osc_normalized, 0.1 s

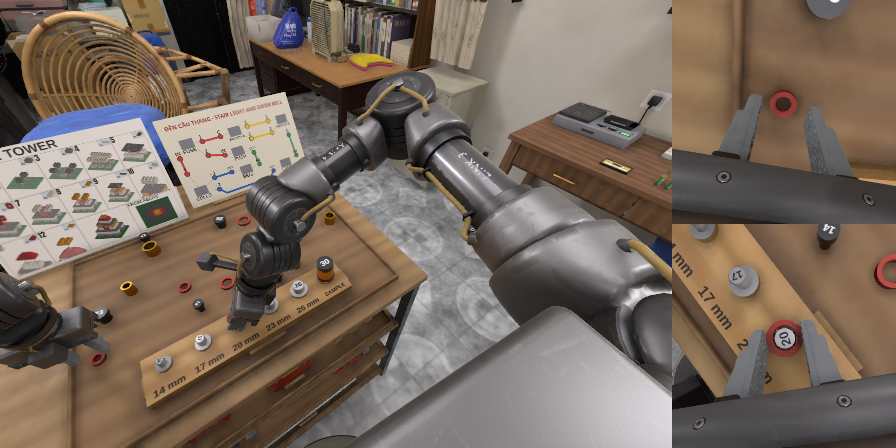R 446 21 74, 16 45 -88, 94 -34 0, 31. L 519 294 44, 9 0 -100, 0 -100 0, 39. Base. Camera 122 -37 593, 63 -33 -71, -46 -89 0

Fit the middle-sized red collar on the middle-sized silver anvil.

[0.002, 0.001, -0.029, 0.000, 0.000, 0.000, 0.62, -0.004, 0.001, -0.032, 0.000, 0.000, 0.000, 0.29, 0.000, 0.000, 0.000]
